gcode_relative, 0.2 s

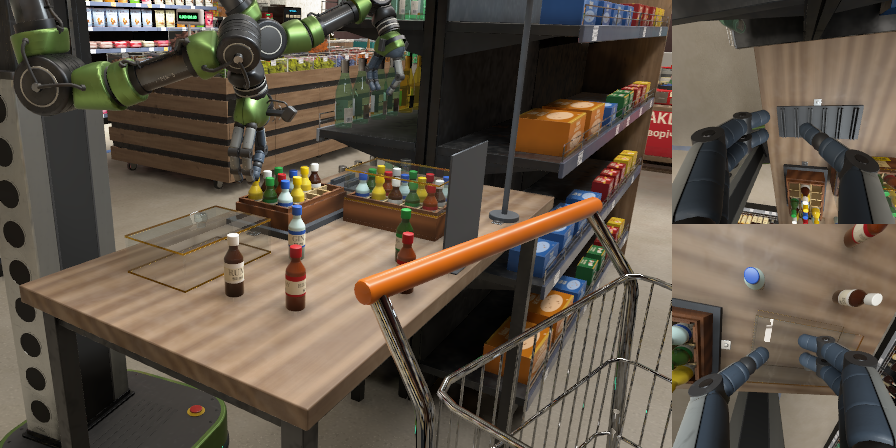R 456 -79 1006, 2 -15 -99, 12 -98 15, 32, tips 0 -25 145, 12 24 146, -12 24 147. L 483 618 1101, -15 5 -99, 93 -34 -16, 32, tips 0 26 145, 12 -24 147, -12 -24 147. Base. Camera 1004 -1033 1283, -35 88 -32, 93 37 3

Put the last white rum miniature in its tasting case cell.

T1 G91 G1 X17.6 Y-46.2 Z-3.4 A-0.1 B0.2 C-5.4 S32.0
T2 G91 G1 X0.0 Y0.0 Z0.0 A0.0 B0.0 C0.0 S32.6
